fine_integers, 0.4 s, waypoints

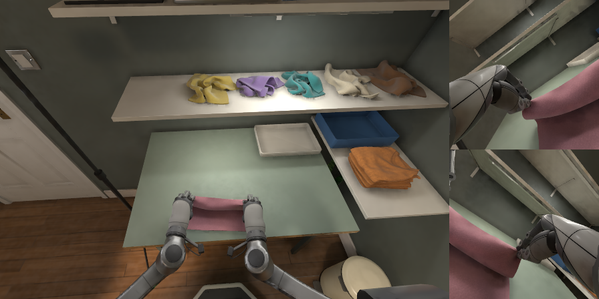R 462 -113 895, 70 -5 -71, 71 -4 70, 0, tips 17 41 136, 25 53 135, 6 57 137, -11 52 132. L 487 110 896, 70 -7 -71, -71 7 -70, 0, tips 18 -45 134, 25 -55 135, 7 -59 136, -12 -51 131. Base. Camera 129 -5 1623, 65 -4 -76, -6 -100 0
46173,-11309,89467,18111,16969,6923,0,1677,4058,13551,2514,5297,13528,603,5666,13708,-1136,5157,13156,48684,10993,89606,-16839,18718,-7650,0,1764,-4503,13396,2501,-5469,13451,696,-5920,13625,-1150,-5138,13112,0,0,0

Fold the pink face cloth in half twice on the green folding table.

50528,-11620,91182,18546,17433,6416,0,1880,5663,13030,2272,4423,13278,602,4980,13365,-1137,5183,13156,52983,10717,91251,-17157,19137,-7107,0,1868,-5532,13005,2324,-5121,13254,656,-5281,13331,-1151,-5133,13113,1,-4,-1
